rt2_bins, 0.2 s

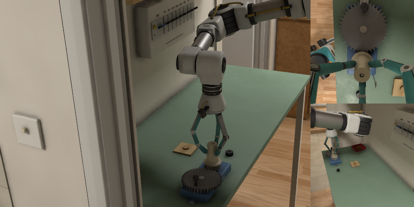R 449 1 95, 0 -2 -100, 56 -83 1, 28, tips 0 -21 198, 17 10 198, -18 11 198. Base. Camera 562 1262 844, 4 -91 -42, -100 -2 -6

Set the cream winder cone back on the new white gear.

0 128 128 127 128 128 135 236 128 128 128 128 128 128 128 128 128 128 128 128
